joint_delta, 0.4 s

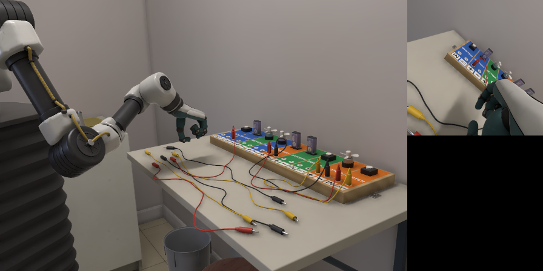R joints -4 30 116 6 -76 36, 430 -394 929, 6 -6 -100, 91 -41 8, 11, tips 17 29 106, 17 66 108, 7 44 74, -10 41 65, -21 39 60. Torso joints 412. Base. Camera -479 -1007 1261, 81 51 -28, 52 -85 -5

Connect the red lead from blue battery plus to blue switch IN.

R308619531634774788501t500499500i500500500m500500500r500500499l500500500 B500500500
